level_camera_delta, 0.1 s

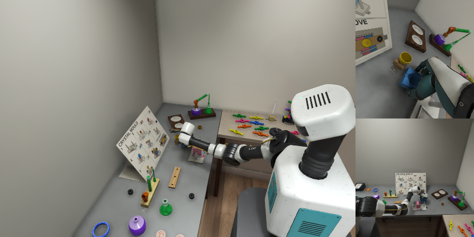R 28 942 1085, 0 100 0, 3 0 100, 31, tips 15 14 124, 16 77 125, 6 44 65, -9 41 58, -21 41 52. Base. Camera 974, -2 56 83, 100 3 0

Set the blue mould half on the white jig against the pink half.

R496491488500475500485t501515498i501485498m500501498r499501499l500500500 B500500500
